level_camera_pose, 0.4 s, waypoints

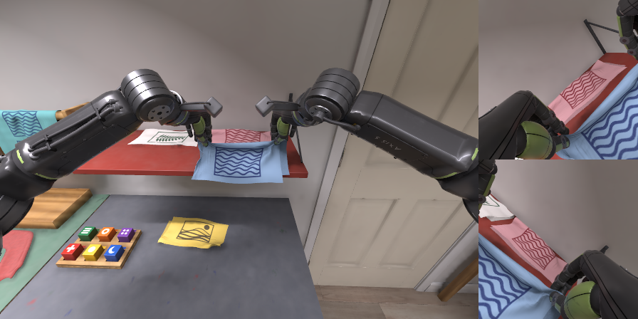R 102 214 470, -6 94 33, -17 -33 93, 0, tips 16 45 122, 19 59 125, 5 57 125, -13 52 122, -27 54 109. L -91 214 476, 9 94 33, -23 34 -91, 0, tips 16 -39 126, 22 -52 126, 2 -51 126, -13 -47 121, -28 -49 109. Base. Head 2 30. Camera 638, 0 50 86, 100 0 0
R526553368494594533483467593000t500500500i500500500m500500500r500500500l500500500 L477553369509594533477534409000t500500500i500500500m500500500r500500500l500500500 B500500500 E500500

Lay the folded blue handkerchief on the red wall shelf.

R526559375495595531483469593000t503522489i500483493m500492497 L478559377509595531477532408000t504465483i497520491m502510494
